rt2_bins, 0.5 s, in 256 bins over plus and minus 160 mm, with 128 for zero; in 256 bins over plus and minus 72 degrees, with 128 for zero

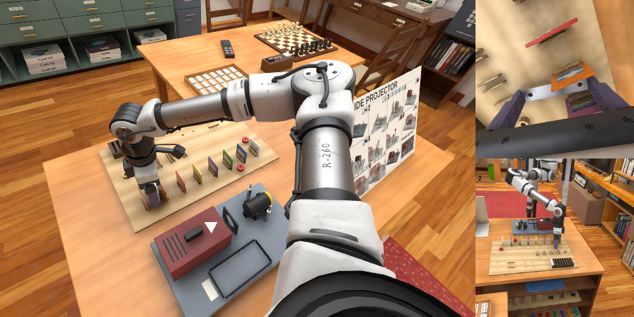R 696 122 29, 0 0 -100, -100 -9 0, 97. Base. Camera 289 61 578, 61 -27 -75, -31 -95 9

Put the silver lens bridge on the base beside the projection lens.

0 118 108 189 128 128 132 52 128 128 128
